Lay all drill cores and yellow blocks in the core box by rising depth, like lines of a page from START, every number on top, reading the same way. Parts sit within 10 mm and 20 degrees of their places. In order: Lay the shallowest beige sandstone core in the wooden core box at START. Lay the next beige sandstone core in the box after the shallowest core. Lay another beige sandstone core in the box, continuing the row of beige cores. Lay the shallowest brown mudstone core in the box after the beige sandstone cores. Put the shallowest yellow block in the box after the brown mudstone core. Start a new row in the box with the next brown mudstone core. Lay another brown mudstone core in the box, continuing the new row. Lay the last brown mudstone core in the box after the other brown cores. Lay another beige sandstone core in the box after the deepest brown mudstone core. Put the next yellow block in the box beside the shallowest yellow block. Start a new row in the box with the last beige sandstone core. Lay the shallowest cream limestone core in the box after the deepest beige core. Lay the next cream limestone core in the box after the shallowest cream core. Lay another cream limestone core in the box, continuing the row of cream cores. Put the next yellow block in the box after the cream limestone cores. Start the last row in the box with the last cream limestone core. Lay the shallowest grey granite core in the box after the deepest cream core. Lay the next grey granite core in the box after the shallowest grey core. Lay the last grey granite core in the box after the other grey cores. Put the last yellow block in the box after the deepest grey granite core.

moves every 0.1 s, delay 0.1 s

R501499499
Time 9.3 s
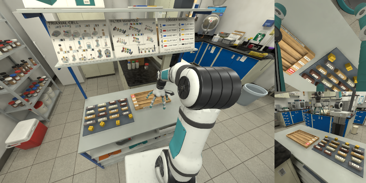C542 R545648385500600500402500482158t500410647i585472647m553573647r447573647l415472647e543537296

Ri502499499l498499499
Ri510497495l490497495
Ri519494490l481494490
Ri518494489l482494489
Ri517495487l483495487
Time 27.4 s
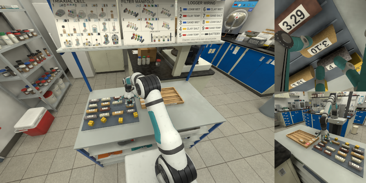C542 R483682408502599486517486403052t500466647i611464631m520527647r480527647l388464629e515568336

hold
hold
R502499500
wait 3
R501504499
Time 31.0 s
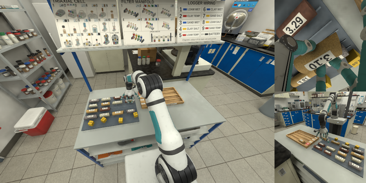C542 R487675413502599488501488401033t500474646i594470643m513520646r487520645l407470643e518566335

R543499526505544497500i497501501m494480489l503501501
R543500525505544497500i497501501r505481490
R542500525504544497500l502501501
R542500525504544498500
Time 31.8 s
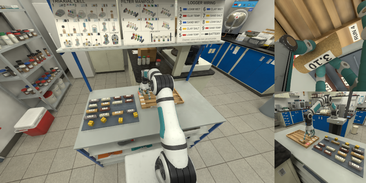C542 R523675436500600499403499477033t500474646i589471645m513520646r487520645l411471645e534572343

R542500526504544501500m496479490r504481491
R542501526504545502500
R542500525504545503500
R543500524504544504500
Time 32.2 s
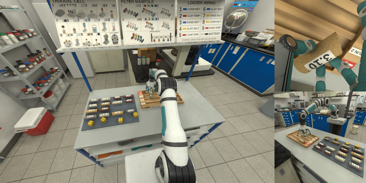C542 R542676448499600505410497544033t500474646i589471645m513519646r487520645l411471645e542580348

R542500525504543504500
R539502523503540504500
R533504520503536504500m497479490r503481491
R525504515503527503500
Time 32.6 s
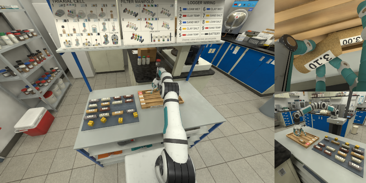C542 R560677459498599510456490589033t500474646i589471645m514519646r487520645l411471645e551593353

R516502509502517502500
R507500504501508501500
Rr502481491
hold
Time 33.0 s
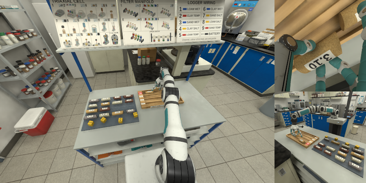C543 R568679464498599513484486598033t500474646i589471645m514519646r487520645l411471645e554603355

R500498498
hold
Rt500525485m498479490r501481491
hold
R499498498
hold
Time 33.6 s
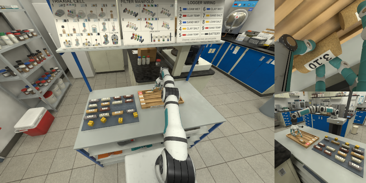C543 R568679464498599514484486598033t500473646i589471645m514519646r487519645l411471645e554603356

Rr500481492
hold
R500499498
R498503498t500526485m499479491
R496509498500501500500
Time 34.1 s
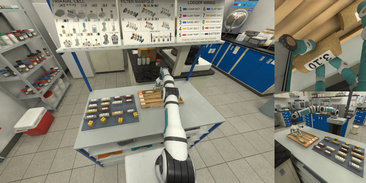C543 R568679464498599514484486598033t500473646i589471645m514519646r486519645l411471645e554603355

R493514497
R492517497
R492518497
R492518497m500479491r499482493
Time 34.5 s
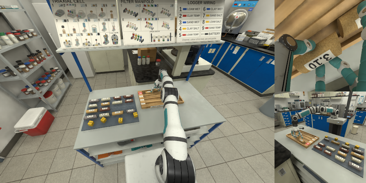C543 R565685464498599513485486598033t500473646i589471645m514519646r486519645l411471645e553604356

R491513497
R488506496
R486500496
R484500496
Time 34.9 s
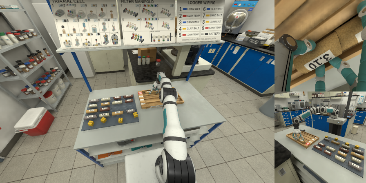C543 R561691463498599514485486598033t500473646i589471645m514519646r486519646l411471645e551604356

R484500496
R485500496
R487500497m501479491r498481493
R490500497
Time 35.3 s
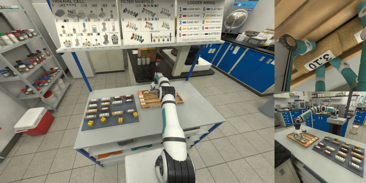C542 R554691462498599513485486598033t500474646i589471645m514519646r486519646l411471645e548601356

R494501498
hold
hold
Rt500514494m498490496r502492497
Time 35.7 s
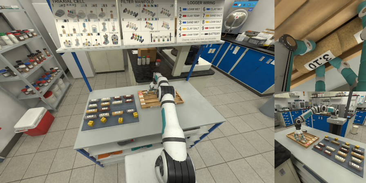C542 R552691462498599513485487598033t500474646i589471645m514519646r486519646l411471645e547600356

R499500499t500501500m500499500r500499500
R499500499501501501500t500499500m501500500r499500500
Rm501500500r499500500
R499499498t500499499m502500499r499500499
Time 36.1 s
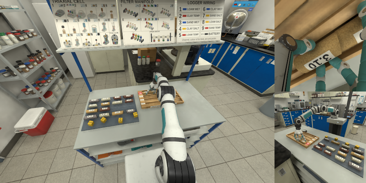C542 R552691462498599513485486598036t500472647i589471645m514521647r486521647l411471645e547600356

R499497499t500499500i502499499m502501499r499500499l498499499
R500489499t500495500m504503499r497503499
R500479498500500500500t500495500m503503500
R494469495t500497500i507498497m503503500l493498497
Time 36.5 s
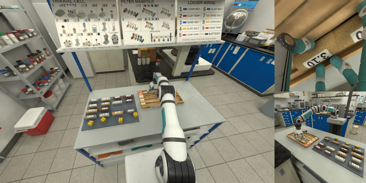C543 R551690462498599514485486598040t500470646i590471644m516522646r484522646l410471644e547598355

R483465491i514496492m502503501r498503501l486495492
R466475484t500499500i515495490m502504501r497503501l485495490
R452491477i512496491r498503501l488496491
R446499475i509497492l490497492
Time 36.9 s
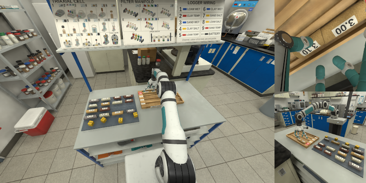C542 R543677458498599514485486598049t500467646i602467638m519526646r481526646l398467638e543586351

R445499475501500500500i506498495m501501500
R446500474i504499497
R446500474
R446500475i501500499l499500499
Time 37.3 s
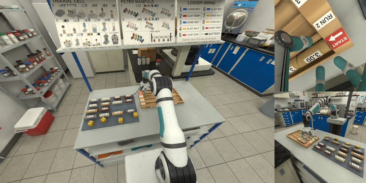C542 R519678447498599515485485598052t500466646i612464630m520528647r480527647l389464630e532575345

R446500475500499501500
R447499475
R447499474
R446499475
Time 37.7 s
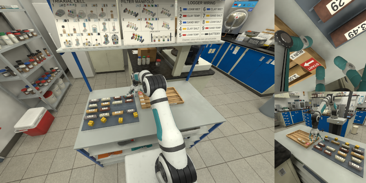C542 R495678437498599515485485598052t500466646i612464629m520528647r480527647l388464630e522570339

R447500475
R447500475500499500500
R447500475
R446500474
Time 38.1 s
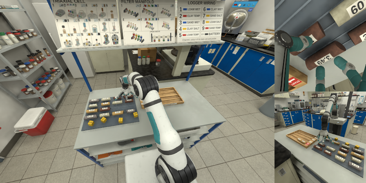C542 R470678426498599515484485598052t500466646i613464629m520528647r480527647l388464629e511569335

R447500475501500501500
R447500475
R447499475
R446500475
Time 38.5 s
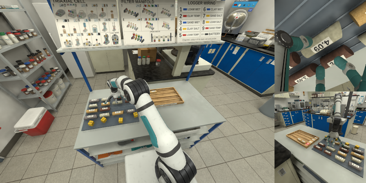C542 R446679415498599516484484597052t500466646i613464629m520528647r480527647l388464629e500571330

R447500475
R447500474
R447499475501499501500
R447499475
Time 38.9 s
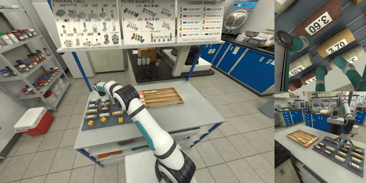C542 R422679405498599516484484597052t500466646i613464629m520528647r480527647l388464629e489578326

R448500475
R452502477
R458504480
R470504485
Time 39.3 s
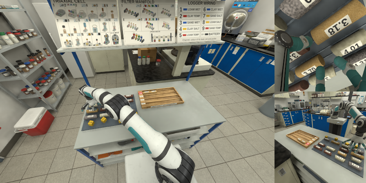C542 R399680394497599517483483597052t500466646i613464629m520528647r480527647l388464629e478591322

R482504490
R493501495
R499500498
hold
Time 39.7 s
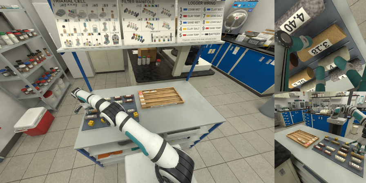C542 R389682390497599517483483597052t500466646i613464629m520528647r480527647l388464629e473601321

hold
hold
hold
R503498500
hold
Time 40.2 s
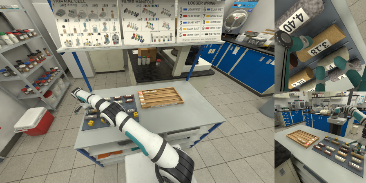C542 R389682390497599517483483597052t500466646i613464629m520528647r480527647l388464629e473601321

hold
hold
R502505500
R502511502499500500500
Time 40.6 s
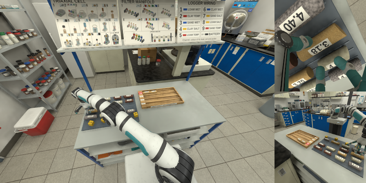C542 R389682390497599517483483597052t500466646i613464629m520528647r480527647l388464629e473601321

R502516503
R502518503499500500500t500501500m499499500r500499500
R502516501t500502499i499500501m499498499r502497499
R502512500t500506498i497501503m496495498r504494498l503501503
